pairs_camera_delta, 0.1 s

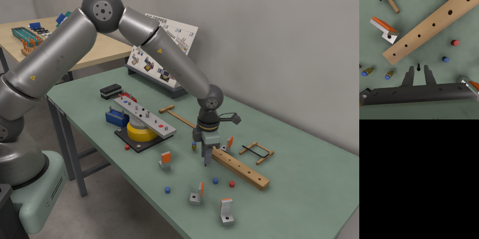R 88 127 913, 0 85 53, 19 52 -83, 26. Base. Camera 1433, 0 -85 -53

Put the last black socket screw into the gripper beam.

position x=+0 y=+0 z=+0 grip=-26 | base forward=+0 left=+0 turn_left=+0.0
